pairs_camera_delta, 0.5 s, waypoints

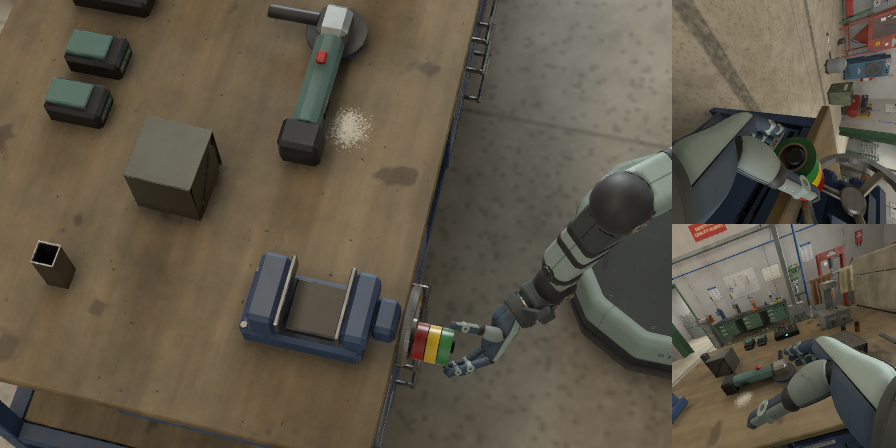R 300 -461 1881, -60 80 8, -75 -59 30, 81, tips 13 -10 103, 18 89 104, 3 90 105, -11 90 102. L 196 208 1855, -97 10 -23, 2 -88 -47, 81, tips 13 8 104, 17 -84 106, 4 -87 105, -10 -87 102. Camera 1791, -5 -43 -90

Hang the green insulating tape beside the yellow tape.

R: position x=+1 y=+0 z=+0 rotation rx=+0.0 ry=-0.1 rz=+0.0 | L: position x=+79 y=+2 z=-42 rotation rx=-0.4 ry=+0.4 rz=-0.1 grip=-1 thumb thumb_x=+0 thumb_y=+0 thumb_z=+0 index index_x=+0 index_y=-3 index_z=-1 middle middle_x=+0 middle_y=+0 middle_z=+0 ring ring_x=+0 ring_y=+0 ring_z=+0
